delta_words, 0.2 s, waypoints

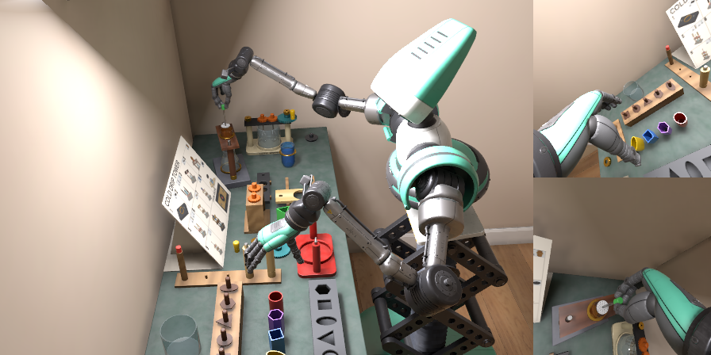R -229 917 1928, 0 100 0, -86 -1 51, 6, tips 15 37 124, 24 58 125, 6 56 125, -10 43 56, -22 42 51. L -48 917 1043, 0 100 0, 100 0 0, 96, tips 15 12 123, 21 -106 124, 4 -106 125, -12 -107 122, -28 -104 102. Base. Camera 1226, -4 54 84, 100 8 0

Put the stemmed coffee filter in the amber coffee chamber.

R down 10 ccw 1 close 6t501508498i499495498m500496498r500499500l500500500 L right 1 tipaway 0 B500500500
